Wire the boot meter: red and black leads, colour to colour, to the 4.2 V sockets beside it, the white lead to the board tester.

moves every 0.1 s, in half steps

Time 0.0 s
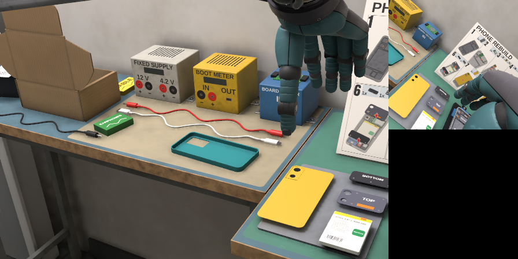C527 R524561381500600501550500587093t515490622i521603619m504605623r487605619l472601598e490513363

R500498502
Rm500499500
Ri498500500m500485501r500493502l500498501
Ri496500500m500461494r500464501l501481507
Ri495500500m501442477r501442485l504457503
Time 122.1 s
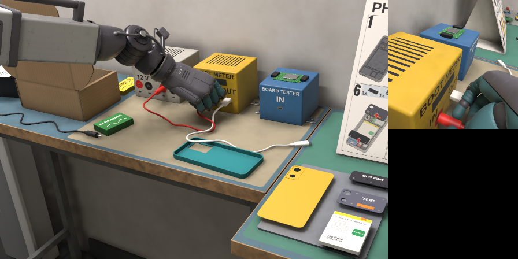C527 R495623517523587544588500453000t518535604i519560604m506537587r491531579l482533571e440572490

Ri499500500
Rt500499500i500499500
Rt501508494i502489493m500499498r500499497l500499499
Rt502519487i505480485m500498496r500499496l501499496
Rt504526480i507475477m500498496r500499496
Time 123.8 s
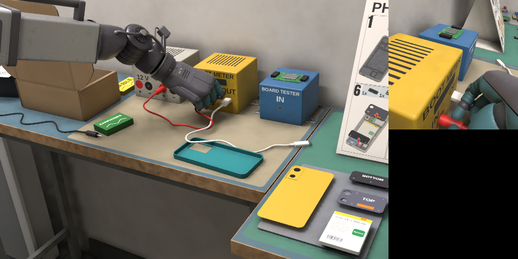C527 R496623518524587544587500451000t516538604i519557603m507532572r492528565l484531557e440572491

Rm500501498r500501498
hold
Rt506527479
Rt504520484i504482485m500500503r499500502l500500502
Rt503506494i501495496m500501506r499500503l500501508
Rt501494499i499507501m499503514r499501509l499501509
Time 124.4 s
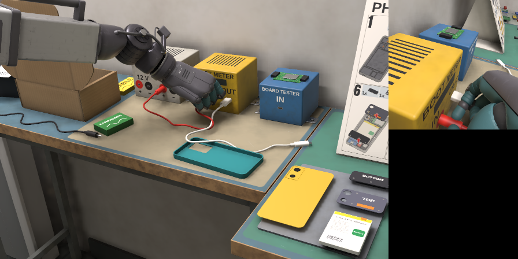C527 R496623518524587544587500451000t516538604i519557603m507533573r492528567l483531559e440572491

Rt501492500i498509502l499502511
R502502504t500491501i498509502
Rt501496501i499505501m500501504r500501503l500501506
Ri500501500r500501502l500501505
R500498500t500501500i500499500m500501502r500501502
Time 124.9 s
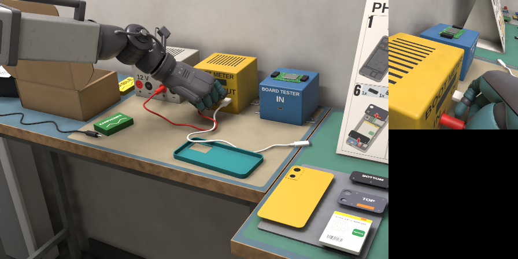C527 R496623518524587544587500452007t518530604i518566605m506536585r492530577l482532570e440572492

R496484494l501501503
R489466485500498500500
R477460479496492500500l501500500
R467464478494484502500
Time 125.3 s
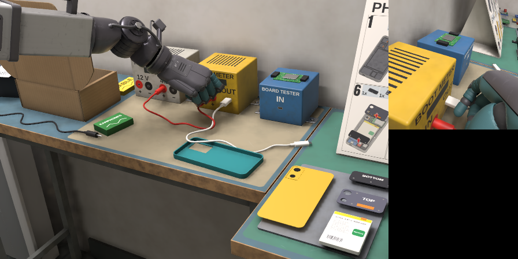C527 R493617515523587543589500454006t517530604i518566605m506536586r492531579l482532572e437567488

R463472486492476502500l500500499
R460478496490470501500
R460482502488468501500
R460482502488468503500
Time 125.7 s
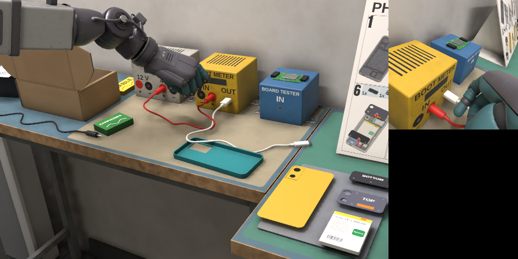C527 R484612514513590541596498473006t517530604i518565605m506536586r492531578l481532570e431561482

R462482502488470503500
R462482502490470503500
R464484504490470503500
R468486502490474503500
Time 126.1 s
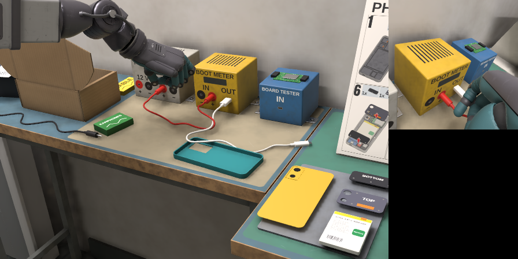C527 R475608514503594535600499495006t517530604i518565605m506536586r492531578l481532570e427556479

R476488503492480502500
R482492501496484502500
R492496502
hold
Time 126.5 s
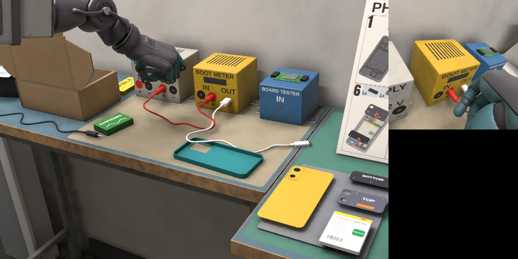C527 R471606514498595531600500506006t517530604i518565605m506536586r492531578l481532570e426554477

R500500502500500500500
hold
hold
R502502500 B499496500
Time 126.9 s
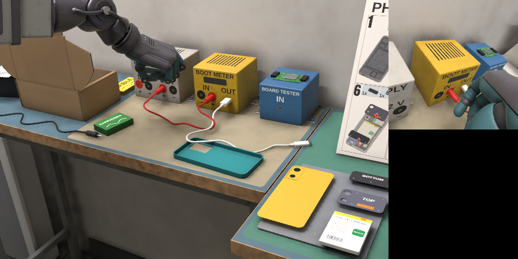C527 R471606514499595531600499506006t517530604i518565605m506536586r492531578l481532570e425553477

B497489500
B495481500
B494474500
B492466500
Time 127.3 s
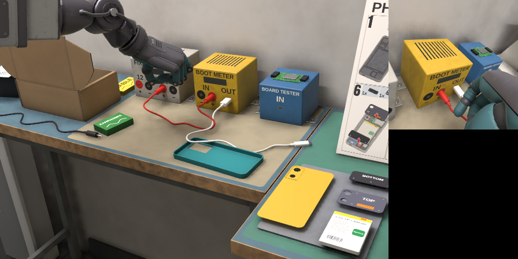C527 R475606510499595531600499506006t517530604i518565605m506536586r492531578l481532570e431554472

B490459500
B489454500
B488449499
B486445499
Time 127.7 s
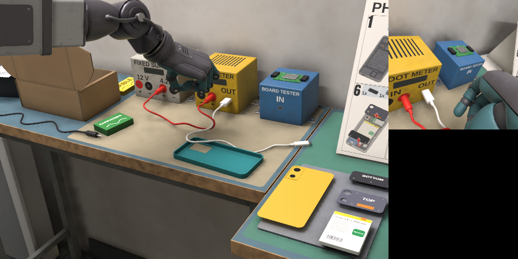C527 R491606495499595531600499506006t517530604i518565605m506536586r492531578l481532570e445554458

B485442500
B485440500
B485438500
B485438500
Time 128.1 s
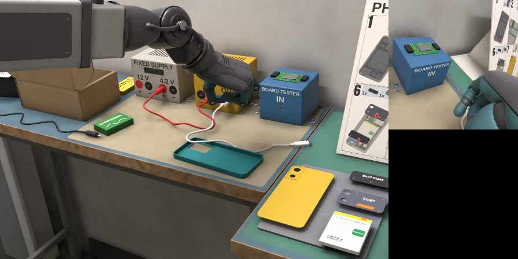C527 R510606476499595531600499506006t517530604i518565605m506536586r492531578l481532570e464554440

B485439500
B486441499
B487444499
B487448500
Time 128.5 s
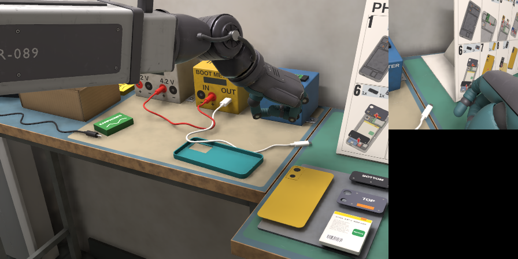C527 R529606458499595531600500506006t517530604i518565605m506536586r492531578l481532570e483554422

B488453500
B490458500
B492465500
B493473500
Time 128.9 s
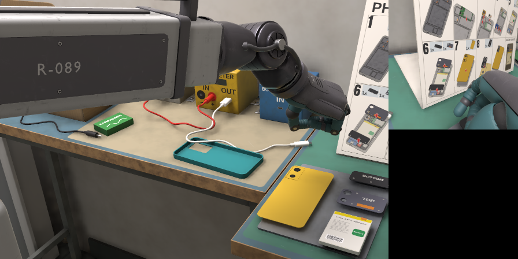C527 R543606445498595531600500506006t517530604i518565605m506536586r492531578l481532570e497554409

B495480500
B497487500
hold
hold
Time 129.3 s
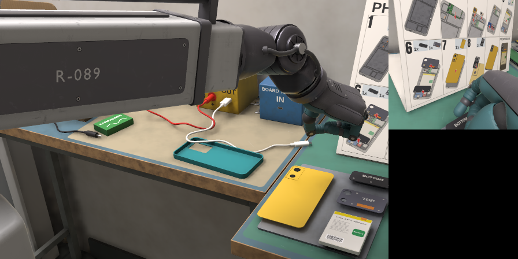C527 R547606441498595531600500506006t517530604i518565605m506536586r492531578l481532570e501554404

hold
hold
hold
R481502515498496500500t500502500i500498500
